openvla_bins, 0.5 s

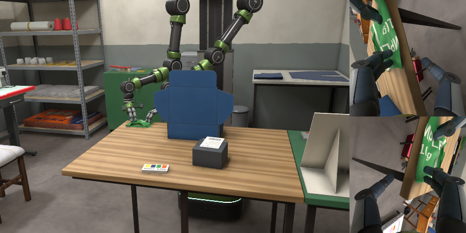R -247 42 1778, 25 82 -51, 17 -56 -81, 62, tips 0 -38 145, 12 40 147, -12 40 147. L -130 48 1747, -55 78 -31, 49 60 64, 60, tips 0 38 145, 12 -39 146, -12 -39 147. Base. Camera 1344, -2 -95 -30

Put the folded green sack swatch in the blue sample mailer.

132 122 136 128 128 128 103 128 130 128 128 126 128 128 125 128 130 122 137 128 128 128 99 128 124 128 128 130 128 128 130 128 128 128 128
